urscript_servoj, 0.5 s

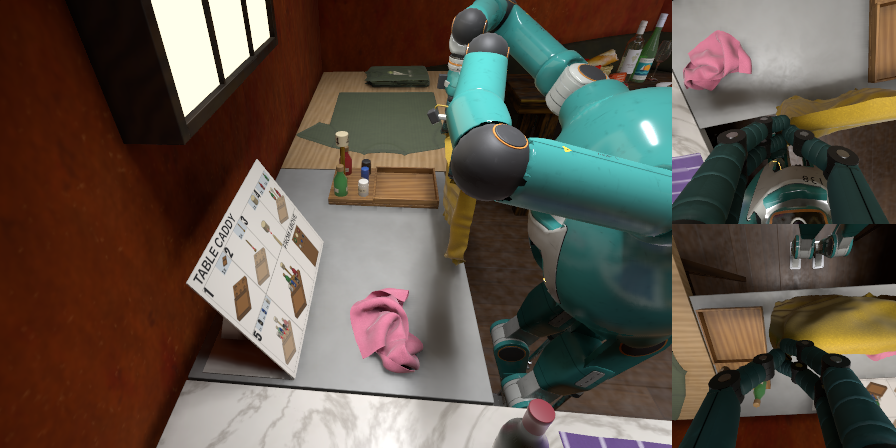R joints 115 89 -73 133 117 -91 -20, 324 -226 294, 5 1 -100, 0 100 1, 0, tips 0 -7 145, 12 4 147, -12 -3 145. L joints 113 37 -62 113 -73 98 -2, 326 -16 289, 5 0 -100, -25 -97 -1, 0, tips 0 7 145, 12 -2 146, -12 -3 146. Torso joints 465. Base. Camera 484 719 711, 11 -78 -61, -99 -11 -4
servoj([2.0087, 1.5460, -1.2772, 2.3177, 2.0362, -1.5814, -0.3410]) # right
rq_move(255) # right
set_thumb([0.000, -0.007, 0.145]) # right
set_index([0.012, 0.004, 0.147]) # right
set_middle([-0.012, -0.003, 0.145]) # right
servoj([1.9767, 0.6479, -1.0814, 1.9657, -1.2787, 1.7178, -0.0338]) # left
rq_move(255) # left
set_thumb([0.000, 0.007, 0.145]) # left
set_index([0.012, -0.002, 0.146]) # left
set_middle([-0.012, -0.003, 0.146]) # left
set_torso([0.465])
set_base([0.000, 0.000, 0.0000])

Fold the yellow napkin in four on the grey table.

servoj([2.0873, 1.5499, -1.2136, 2.2652, 2.2010, -1.7052, -0.3337]) # right
rq_move(254) # right
set_thumb([0.000, 0.007, 0.138]) # right
set_index([0.012, -0.010, 0.141]) # right
set_middle([-0.012, -0.012, 0.141]) # right
servoj([2.0427, 0.6482, -1.0158, 1.9260, -1.1374, 1.7650, 0.0307]) # left
set_thumb([0.000, -0.007, 0.138]) # left
set_index([0.012, 0.007, 0.141]) # left
set_middle([-0.012, 0.007, 0.141]) # left
